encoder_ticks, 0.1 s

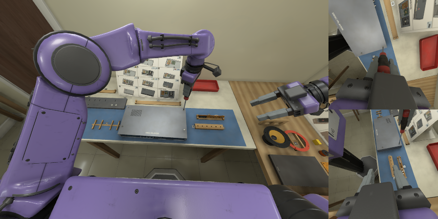R joints 127 101 75 116 -6 -115 -24, 361 -332 258, 2 71 -71, 100 -3 0, 55. L joints 132 -13 50 65 -3 -89 139, 498 -97 206, 0 -1 -100, 86 -50 1, 30. Torso joints 665. Base. Head 2 55. Camera 121 2 590, 57 2 -82, 4 -100 0
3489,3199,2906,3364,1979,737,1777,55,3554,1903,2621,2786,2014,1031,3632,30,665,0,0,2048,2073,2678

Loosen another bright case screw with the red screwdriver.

3489,3198,2905,3363,1979,737,1776,55,3553,1902,2620,2786,2014,1032,3632,0,665,0,0,2048,2073,2678
